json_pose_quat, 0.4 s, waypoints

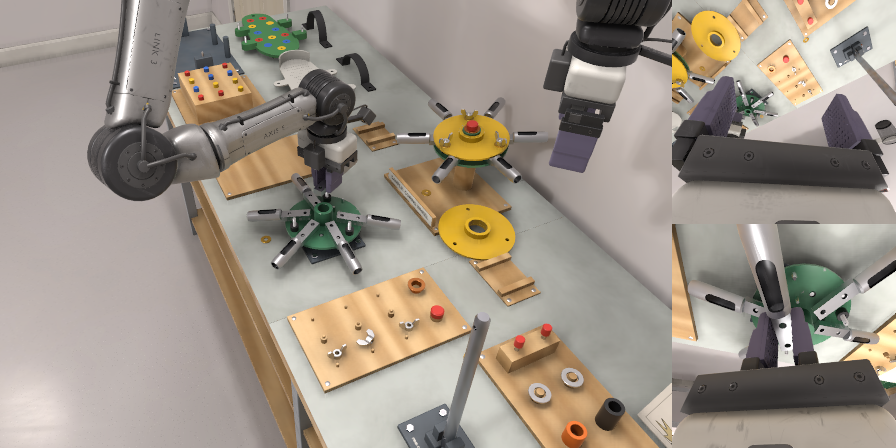R 184 -125 96, 0 1 -100, 99 13 0, 18. L 579 -121 375, 0 0 -100, 36 -93 0, 94. Base. Camera 755 -727 756, -49 54 -68, 74 68 0
{"right": {"position": [0.184, -0.125, 0.096], "rotation": [0.003, -0.660, -0.751, -0.004], "gripper": 0.018}, "left": {"position": [0.579, -0.121, 0.375], "rotation": [0.002, 0.984, 0.180, 0.000], "gripper": 0.094}, "base": [0.000, 0.000, 0.000]}

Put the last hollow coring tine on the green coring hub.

{"right": {"position": [0.197, -0.101, 0.070], "rotation": [0.003, -0.660, -0.751, -0.005], "gripper": 0.000}, "left": {"position": [0.579, -0.120, 0.375], "rotation": [0.003, 0.984, 0.178, 0.000]}}
